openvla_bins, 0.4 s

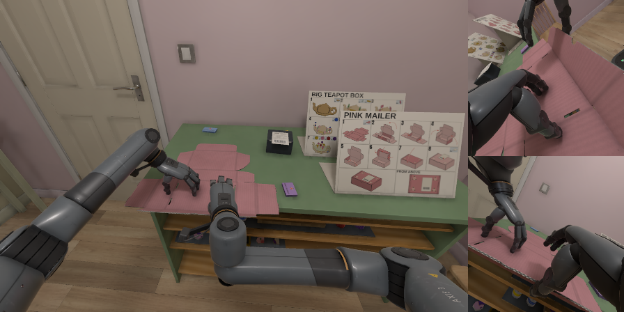R -59 137 599, -18 36 91, 4 -93 38, 85, tips 15 -6 122, 28 95 125, 6 95 124, -17 96 121. L -191 128 703, 1 81 58, -100 2 -1, 80, tips 17 3 123, 28 -94 125, 6 -93 124, -17 -95 121. Base. Camera 1321, 0 -82 -57

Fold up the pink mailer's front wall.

132 104 161 77 126 131 180 129 131 129 128 128 128 128 128 128 128 128 128 128 128 128 128 128 128 171 128 131 128 128 126 128 128 127 128 128 128 128 128 128 128
